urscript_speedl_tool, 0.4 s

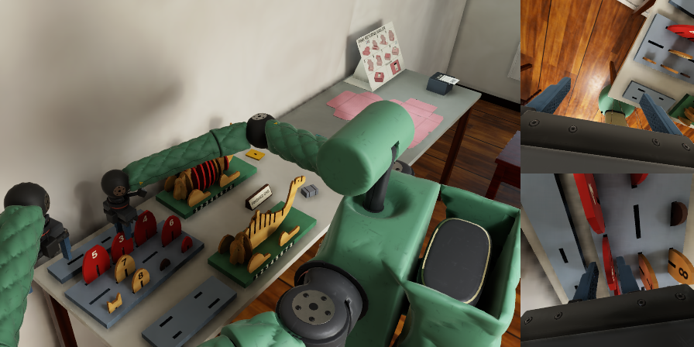R -406 1176 1233, 0 100 0, 81 0 -58, 30. L -465 913 822, 0 100 0, 47 0 88, 110. Base. Camera 1296, 2 59 80, 100 -4 0

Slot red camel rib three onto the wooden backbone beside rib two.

speedl(in_tool([-0.001, -0.001, 0.017, 0.00, 0.00, 0.00]), a=5) # right
rq_move(255) # right
speedl(in_tool([-0.001, 0.000, 0.000, 0.00, 0.00, 0.00]), a=5) # left
rq_move(0) # left
set_base([0.000, 0.000, 0.000])
